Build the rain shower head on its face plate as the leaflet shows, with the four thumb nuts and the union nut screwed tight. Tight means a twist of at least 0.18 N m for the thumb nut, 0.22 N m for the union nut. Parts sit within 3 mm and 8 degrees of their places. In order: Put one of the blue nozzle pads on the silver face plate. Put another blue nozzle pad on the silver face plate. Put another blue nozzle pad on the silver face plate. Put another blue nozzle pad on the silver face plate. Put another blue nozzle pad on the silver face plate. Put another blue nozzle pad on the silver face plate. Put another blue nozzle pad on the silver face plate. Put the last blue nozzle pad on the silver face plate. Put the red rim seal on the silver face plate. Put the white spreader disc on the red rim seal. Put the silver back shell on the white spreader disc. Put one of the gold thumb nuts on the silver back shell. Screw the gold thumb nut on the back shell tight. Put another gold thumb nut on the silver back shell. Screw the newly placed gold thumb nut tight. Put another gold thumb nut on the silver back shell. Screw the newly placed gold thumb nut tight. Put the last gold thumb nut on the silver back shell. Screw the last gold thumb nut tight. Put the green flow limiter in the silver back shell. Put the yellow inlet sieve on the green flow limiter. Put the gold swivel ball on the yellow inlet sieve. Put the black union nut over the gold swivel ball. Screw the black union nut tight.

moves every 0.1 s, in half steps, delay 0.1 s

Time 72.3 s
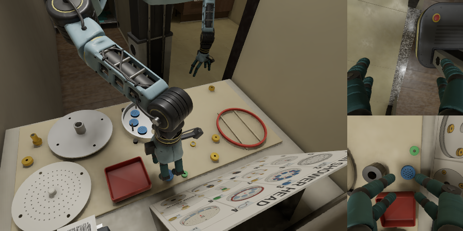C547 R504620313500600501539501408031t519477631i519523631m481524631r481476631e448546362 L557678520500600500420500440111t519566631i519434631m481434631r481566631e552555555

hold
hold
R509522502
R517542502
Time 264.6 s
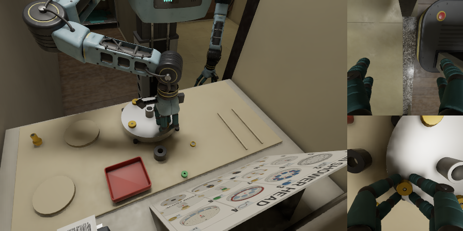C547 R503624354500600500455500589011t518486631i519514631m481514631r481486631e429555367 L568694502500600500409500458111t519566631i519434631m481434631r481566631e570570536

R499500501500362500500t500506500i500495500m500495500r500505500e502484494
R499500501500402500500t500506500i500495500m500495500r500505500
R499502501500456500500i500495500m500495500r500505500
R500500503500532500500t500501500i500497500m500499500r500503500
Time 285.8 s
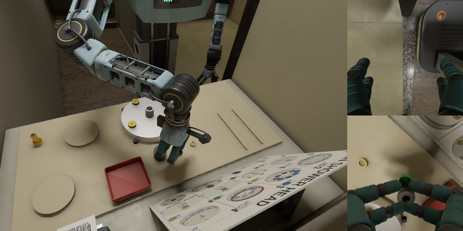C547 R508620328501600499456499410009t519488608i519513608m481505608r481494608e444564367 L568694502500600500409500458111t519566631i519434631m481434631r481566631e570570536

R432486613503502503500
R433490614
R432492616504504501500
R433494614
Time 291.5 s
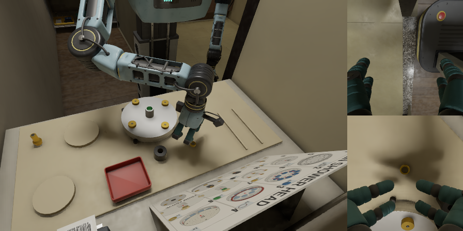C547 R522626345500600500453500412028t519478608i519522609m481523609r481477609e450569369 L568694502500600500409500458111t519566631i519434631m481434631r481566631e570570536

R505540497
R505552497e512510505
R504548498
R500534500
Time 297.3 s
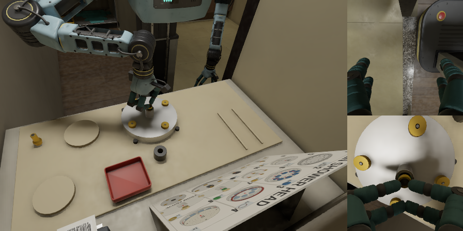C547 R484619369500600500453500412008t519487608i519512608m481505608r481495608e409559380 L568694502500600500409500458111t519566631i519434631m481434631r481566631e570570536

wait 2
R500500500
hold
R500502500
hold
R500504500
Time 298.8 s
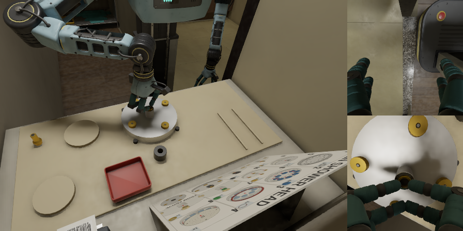C547 R484621369500600500453500412008t519487608i519512608m481506609r481494609e409560380 L568694502500600500409500458111t519566631i519434631m481434631r481566631e570570536

R500500500t500494500i500506500m500505500r500495500
Rt500492500i500509500m500514500r500486500
Rt500495500
hold
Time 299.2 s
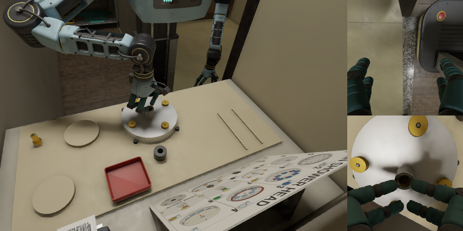C547 R484621369500600500453500412020t519481608i519517609m481512609r481488609e409560380 L568694502500600500409500458111t519566631i519434631m481434631r481566631e570570536

Rt500499501
Ri500501501
Rm500501500r500499500
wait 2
R500486500t500499500i500501500m500502500r500498500
R500474500t500497500i500502500m500503500r500497500
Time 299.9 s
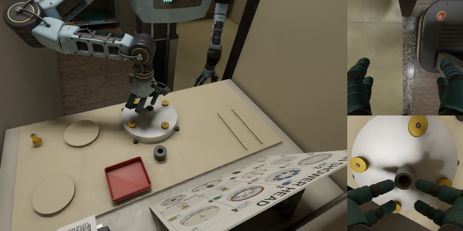C547 R484621369500600500453500412027t519478609i519522609m481521609r481479609e409560380 L568694502500600500409500458111t519566631i519434631m481434631r481566631e570570536

R500460500
R499456501i500502500
R499466501
hold
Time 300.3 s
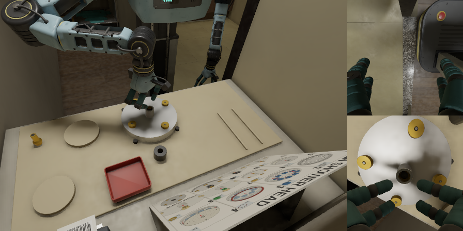C547 R484615369500600500453500412032t519476609i519524609m481524609r481476609e409558380 L568694502500600500409500458111t519566631i519434631m481434631r481566631e570570536

hold
hold
hold
Rt500499502i500501502m500502502r500498502
Rt500490512i500510512m500511512r500489512
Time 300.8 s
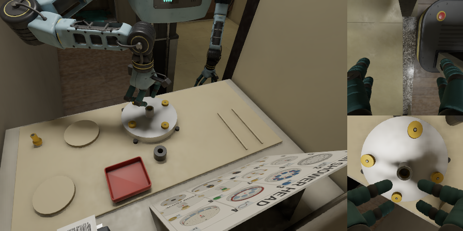C547 R484613369500600500453500412033t519475609i519525610m481524609r481476609e409558380 L568694502500600500409500458111t519566631i519434631m481434631r481566631e570570537

Rt500476520i500526521m500526521r500474521
Rt500465518i500533519m500533519r500467519
Rt500471509i500530510m500529510r500471510
Ri500519502
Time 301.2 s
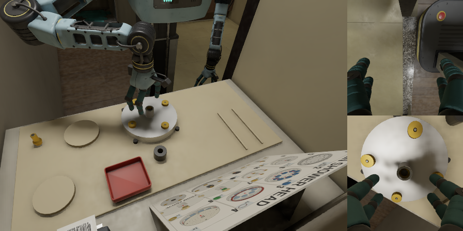C547 R484613369500600500453500412092t519444631i519552631m481553631r481447631e409558380 L568694502500600500409500458111t519566631i519434631m481434631r481566631e570570536

Rm500509500r500491500
Rt500498500
hold
R486498495t500512500i500488500m500488500r500512500
R461498487500496500500m500488500r500512500
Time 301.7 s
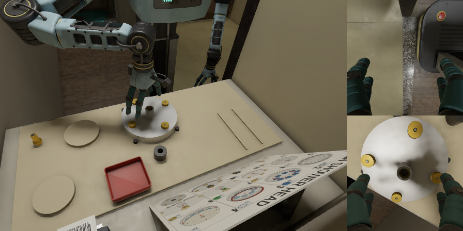C547 R484613369500600500453500412112t519434631i519566631m481566631r481434631e409558380 L568694502500600500409500458111t519566631i519434631m481434631r481566631e570570536

R428498473500492500500i500489499m500489499r500511499
R394500462500488500500t500509499i500490499m500490499r500510499
R368500452500486500500t500510500i500489500m500489500r500511500
R355500446500484500500t500511500i500488500m500488500r500512500
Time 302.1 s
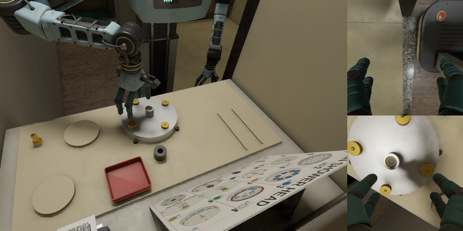C547 R474613365500600500457500410088t519448632i519552631m481552631r481448631e400551385 L568694502500600500409500458111t519566631i519434631m481434631r481566631e570570536

R348502445500482500500t500511500i500488500m500488500r500512500
R347502444499482501500t500511500i500488500m500488500r500512500
R345502443499482501500t500511500i500488500m500488500r500512500
R345502443500482503500t500512500i500488500m500488500r500512500
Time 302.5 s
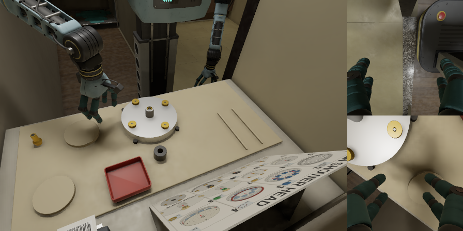C547 R448614356501600500466501406059t519462631i519538631m481538631r481462631e390534398 L567694502500600500409500458111t519566631i519434631m481434631r481566631e570570536

R345502443499482501500t500512500i500488500m500488500r500512500e489466536
R345502443499482501500t500503499i500495499m500495499r500505499
R354502445499482501500t500508498i500488497m500488497r500512497
R365504450499484501500t500503499i500497499m500497499r500503499
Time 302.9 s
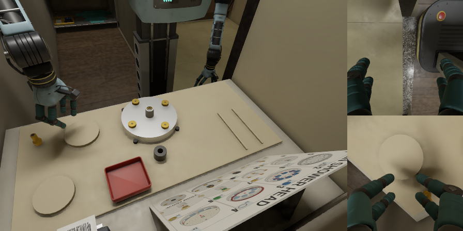C547 R421614346501600500477500403034t519475631i519525631m481525631r481475631e387526405 L567694502500600500409500458111t519566631i519434631m481434631r481566631e570570536

R390504461500486503500t500508498i500490498m500490498r500510498
R419504471500490503500t500501500i500499500m500499500r500501500
R451502483t500505499i500491498m500492498r500508498
R478502491t500497502i500504502m500505502r500495502
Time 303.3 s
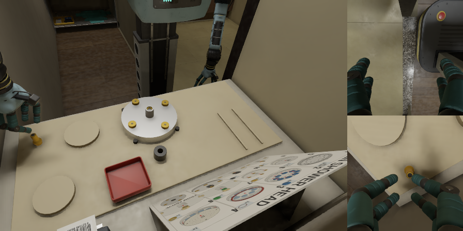C547 R400615338501600500485501401020t519481630i519518629m481517629r481482629e387526405 L567693502500600500409500458111t519566631i519434631m481434631r481566631e570570536

Ri500505502m500505502r500495502
Rt500496501
hold
hold
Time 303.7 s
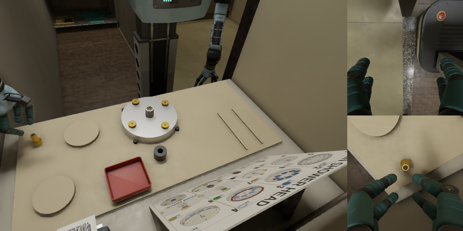C547 R397615337500600501486500401026t519479631i519520631m481521631r481479631e387527405 L567693502500600500409500458111t519566631i519434631m481434631r481566631e570570536

hold
hold
R503498500
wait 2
R508518500
R513536498
R514546496
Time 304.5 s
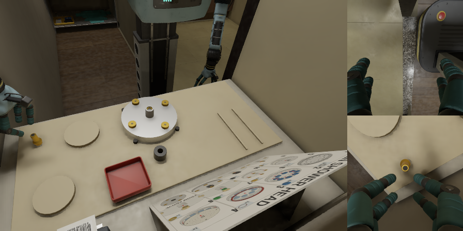C547 R397616337500600500486500401027t519478631i519521631m481522631r481478631e387527404 L567693502500600500409500458111t519566631i519434631m481434631r481566631e570570536

R510544498
R506532500
R503522503t500505500i500495500m500495500r500505500
R501512501
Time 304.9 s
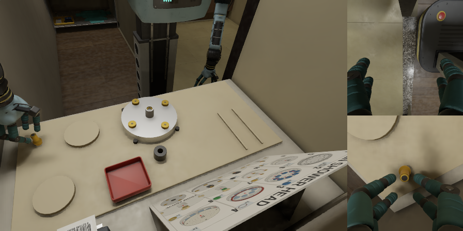C547 R399624336500600501486501401027t519478631i519522631m481522631r481478631e388531402 L567693502500600500409500458111t519566631i519434631m481434631r481566631e570570536

Rt500505500i500495500m500495500r500505500
Rt500505500i500495500m500495500r500505500
R501500501t500505500i500495500m500495500r500505500
Rt500505500i500495500m500495500r500505500
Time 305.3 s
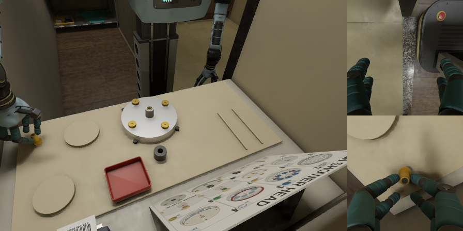C547 R399625337500600500486500401016t519484631i519516631m481516631r481484631e388531401 L567693502500600500409500458111t519566631i519434631m481434631r481566631e570570536

Rt500501499i500498499m500498499r500502499
Rt500504498i500493497m500495498r500505498
Rt500507497i500488495m500491496r500509496
Rt500508497i500487495m500490496r500510496
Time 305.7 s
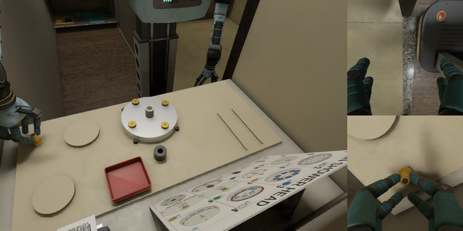C547 R399625337500600500486500401012t519486631i519514631m481511630r481489630e388531401 L567694502500600500409500458111t519566631i519434631m481434631r481566631e570570536

Rt500509497i500487495m500492497r500508497
hold
Ri500487495
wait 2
R503486500
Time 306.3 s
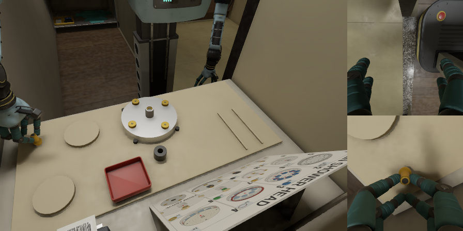C547 R399626337500600500486500401011t519487631i519514631m481506629r481494629e388531401 L567693502500600500409500458111t519566631i519434631m481434631r481566631e570570536

R503474500
R501464501
R506464502
R525468511
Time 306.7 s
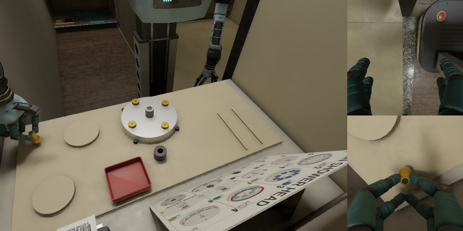C547 R399621337500600500486500401011t519487631i519514631m481506629r481494629e388530402 L567693502500600500409500458111t519566631i519434631m481434631r481566631e570570536

R551474521
R583476533
R609476543
R628474552
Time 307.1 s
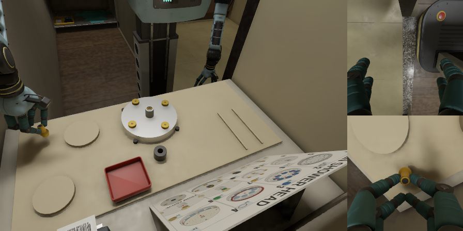C547 R409617340499600500486500401011t519487631i519514631m481506629r481494629e387527404 L567693502500600500409500458111t519566631i519434631m481434631r481566631e570570536

R638474558
R642474560
R642476560
R642476560
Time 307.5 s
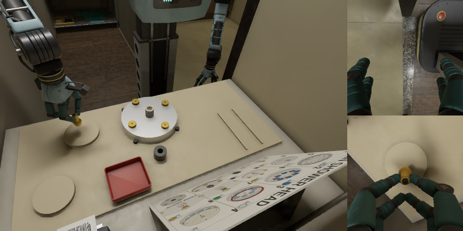C547 R432613350499600500486500401011t519487631i519514631m481506629r481494629e387527404 L567694502500600500409500458111t519566631i519434631m481434631r481566631e570570536

R644474558
R644474558
R641476558
R629482553500500497500e557584430
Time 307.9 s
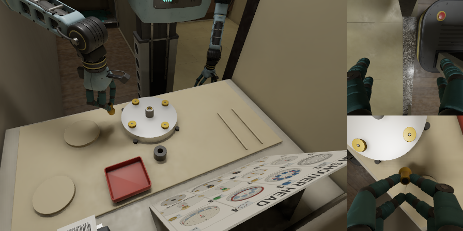C547 R457608360499600500486500401011t519487631i519514631m481506629r481494629e391536396 L567694502500600500409500458111t519566631i519434631m481434631r481566631e570570536

R616490547e561576434
R589496536
R562500526
R534500516
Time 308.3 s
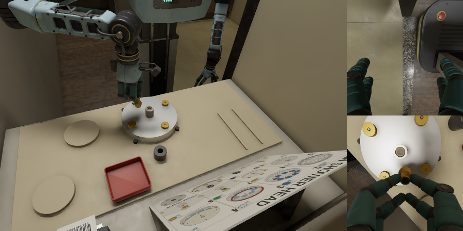C547 R476607367500600500486500401011t519487631i519514631m481506629r481494629e400549384 L568694502500600500409500458111t519566631i519434631m481434631r481566631e570571536

R515500508
hold
hold
hold
hold
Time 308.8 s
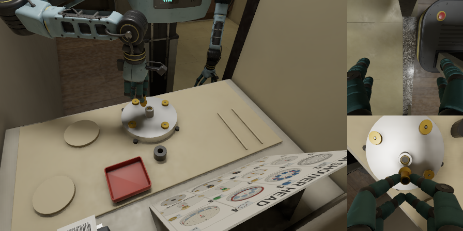C547 R479607368500600500486500401011t519487631i519514631m481506629r481494629e404553382 L568694502500600500409500458111t519566631i519434631m481434631r481566631e570570537

hold
R499500501
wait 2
R517502499
R532504497
R534508495
R522512496
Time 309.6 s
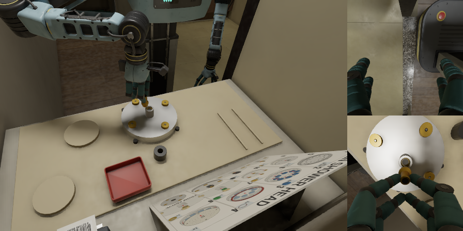C547 R481607368500600500486500401011t519487631i519514631m481506629r481494629e406554381 L567694502500600500409500458111t519566631i519434631m481434631r481566631e570570537

R511512499
R503512500
R501510501
R499510501t500506498i500489496m500496498r500504498
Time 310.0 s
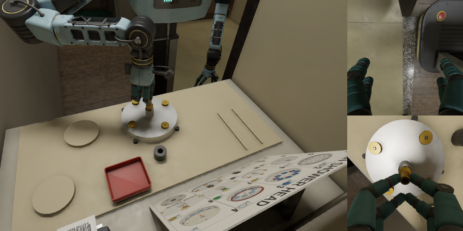C547 R484609368500600500486500401011t519487631i519514631m481506629r481494629e409557379 L568694502500600500409500458111t519566631i519434631m481434631r481566631e570570537

Rt500502499i500496499m500499499r500501499
R499504501t500499500i500501500m500501500r500499500
Rt500497500i500503500m500503500r500497500
Rt500495500i500505500m500505500r500495500
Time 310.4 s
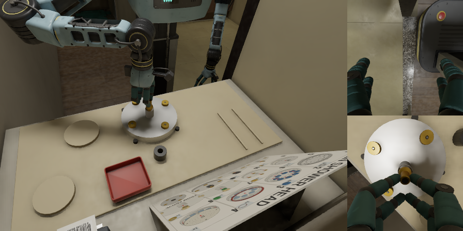C547 R484611368500600500486500401013t519486631i519515631m481507629r481493629e408557379 L568694502500600500409500458111t519566631i519434631m481434631r481566631e570570537

Rt500492500i500508500m500511502r500489502
Rt500495500i500505500m500511502r500489502
Rm500509502
R500498500t500498500i500502500m500507501r500493501
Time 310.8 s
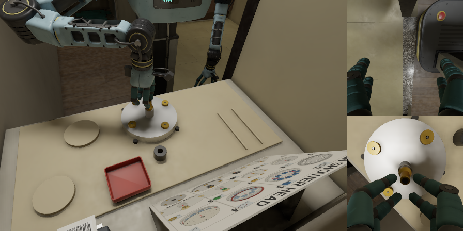C547 R484611368500600500486500401026t519478631i519521631m481516630r481484630e408557379 L568694502500600500409500458111t519566631i519434631m481434631r481566631e570571537

R500488500
R500476500t500498500i500503500m500504500r500495500
R499468501i500502500r500497500
R501466499500496500500t500495500i500505500m500505500r500495500
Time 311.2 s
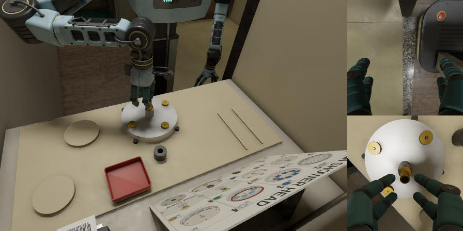C547 R484609368500600500486500401030t519477631i519523631m481523631r481477631e408557379 L568694502500600500409500458111t519566631i519434631m481434631r481566631e570570537

R507472483500476500500
R515480462500452500500t500497500
R527488436500422500500m500502500r500498500
R533494417499398501500
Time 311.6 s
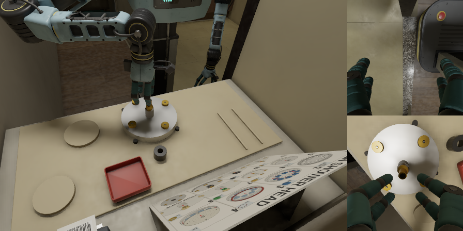C547 R485604365500600500498500400039t519472631i519528631m481527631r481473631e410556378 L567694502500600500409500458111t519566631i519434631m481434631r481566631e570571537

R538498403499378501500
R541502397499368501500
R542518393499364499500e565498466
R543534394499366499500e568498469
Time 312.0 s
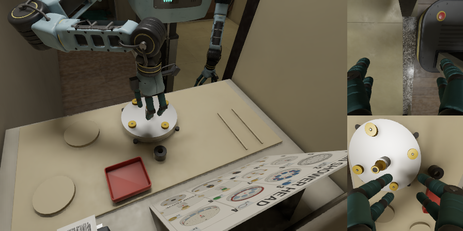C547 R491604349500600501561501421040t519472631i519528631m481528631r481472631e419557372 L568694502500600500409500458111t519566631i519434631m481434631r481566631e570570537

R540546401499376499500
R535550413496390499500
R526552432496414499500
R517550454496438499500
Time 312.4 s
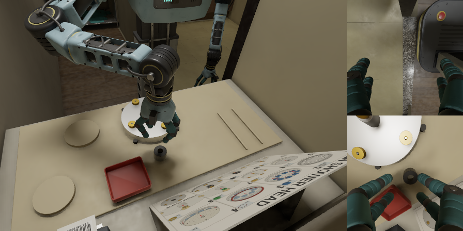C547 R498611332500600502599501484040t519472631i519528631m481528631r481472631e431557367 L568694502500600500409500458111t519566631i519434631m481434631r481566631e570570536

R508534475496466499500
R502518491
R499506499497496500500
hold
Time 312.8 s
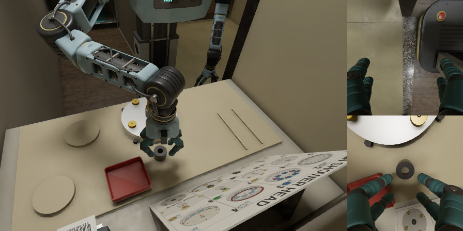C547 R501617326500600501599500512040t519472631i519528631m481528631r481472631e436559366 L568694502500600500409500458111t519566631i519434631m481434631r481566631e570570536

hold
R498520514
R497540527
R498552530
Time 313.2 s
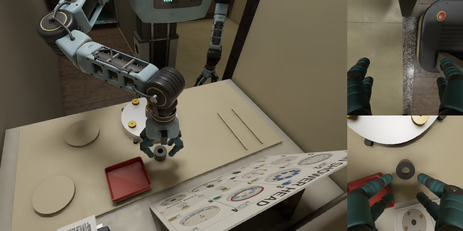C547 R501618326499600500599501513040t519472631i519528631m481528631r481472631e436559366 L568694502500600500409500458111t519566631i519434631m481434631r481566631e570570536

R497550521
R498538511
R499526504t500506500i500493500m500494500r500506500
R499514501t500512500i500487500m500488500r500512500
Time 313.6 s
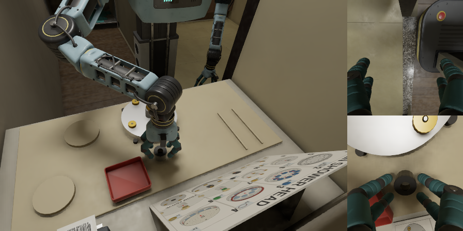C547 R500627330499600500599501512040t519472631i519528631m481528631r481472631e435563368 L568694502500600500409500458111t519566631i519434631m481434631r481566631e570570536

Rt500512500i500487500m500488500r500512500
R499502501t500505500i500498499m500495500r500505500
Rt500503498i500494497m500494498r500505498
Rt500507496i500486494m500487494r500512495
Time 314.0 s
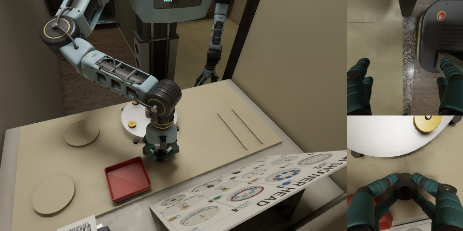C547 R500629330499600500599501512022t519481632i519520632m481520632r481480632e435563368 L568694502500600500409500458111t519566631i519434631m481434631r481566631e570570536

Rt500508496i500484494m500485494r500513494
Rt500506498i500488496m500489496r500511496
Rm500492497r500511496
Rt499503499m500494498r500512496
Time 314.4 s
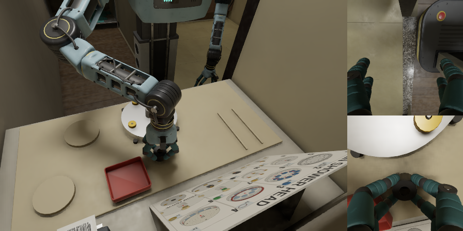C547 R500629330499600500599501512016t519485629i519517630m481515629r481482630e435563368 L568694502500600500409500458111t519566631i519434631m481434631r481566631e570570536

hold
hold
hold
R500486503
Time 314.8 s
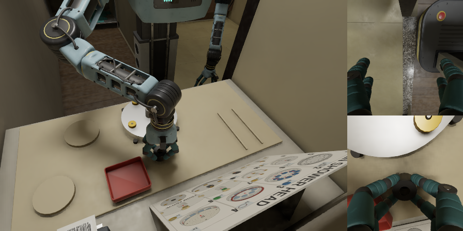C547 R500629330499600500599501512016t519484629i519517630m481515629r481482630e435563368 L568694502500600500409500458111t519566631i519434631m481434631r481566631e570570536

R500472503
R499464501
R497460503500496500500
R495446514500476500500
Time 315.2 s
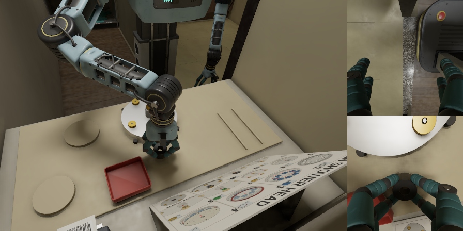C547 R500625330500600500599500512017t519483629i519517630m481517630r481482630e435562368 L568694502500600500409500458111t519566631i519434631m481434631r481566631e570570536

R493432529500452500500
R489424546500420500500t500505499m500491497
R487424560500396500500t500507498i500487495m500489496r500514495e460462499
R484428572501376501500t499508498i500485494m500487495r500516494
